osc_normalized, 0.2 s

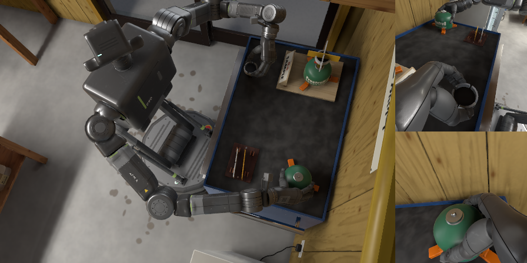R 658 -10 51, -1 77 -64, 100 3 3, 94, tips 21 -9 123, 22 100 125, 4 100 125, -12 98 121, -27 93 108. L 305 310 64, -40 -52 -75, -80 61 0, 46, tips 15 -15 124, 24 -76 125, 7 -76 125, -10 -41 58, -22 -40 53. Base. Camera 624 -323 1424, -26 21 -94, 86 50 -13

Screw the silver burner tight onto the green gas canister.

[0.000, 0.000, 0.000, 0.000, 0.000, 0.000, -0.64, 0.000, 0.000, 0.000, 0.000, 0.000, 0.000, 0.000, 0.000, 0.000, 0.000, 0.000, 0.000, 0.000, 0.000, 0.000, 0.000, 0.000, 0.052, 0.000, 0.000, 0.000, 0.34, 0.000, 0.000, 0.000, -0.001, -0.003, 0.006, 0.000, 0.000, 0.000, 0.000, 0.000, 0.000, -0.002, -0.005, -0.011, 0.000, 0.000, 0.000]
